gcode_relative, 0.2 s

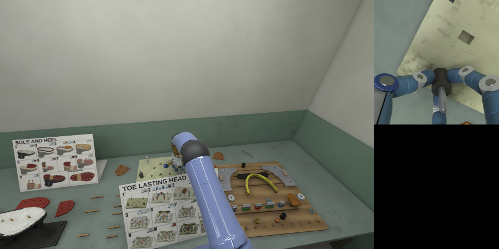R 648 84 40, 1 0 -100, 100 1 1, 18, tips 0 -11 143, 15 14 146, -14 13 145. Base. Camera 32 137 807, 82 -14 -56, -16 -99 0

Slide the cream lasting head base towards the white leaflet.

G91 G1 X-14.3 Y0.7 Z-0.4
M100 (thumb) 0.0 5.6 -4.6
M100 (index) -6.9 -3.4 -9.2
M100 (middle) 6.7 -3.5 -9.2
M100 (base) 0.3 0.0 0.0
